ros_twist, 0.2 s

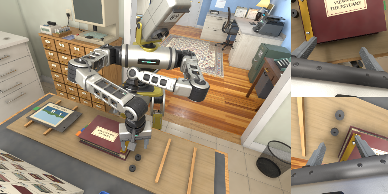R 514 -67 88, -8 3 -100, 10 -99 -4, 75. L 330 -119 82, 42 -22 -88, -70 -69 -16, 110. Base. Camera 912 -96 626, -80 10 -59, 6 99 9

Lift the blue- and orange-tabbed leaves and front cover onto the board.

right_twist: {linear: {x: -0.008, y: -0.253, z: 0.033}, angular: {x: 0.14, y: 0.54, z: -0.82}}
right_gripper: {position: 0.110}
left_twist: {linear: {x: -0.011, y: -0.010, z: -0.018}, angular: {x: -0.42, y: 0.35, z: 1.19}}
left_gripper: {position: 0.110}
cmd_vel: {linear: {x: 0.000, y: 0.000}, angular: {z: 0.00}}
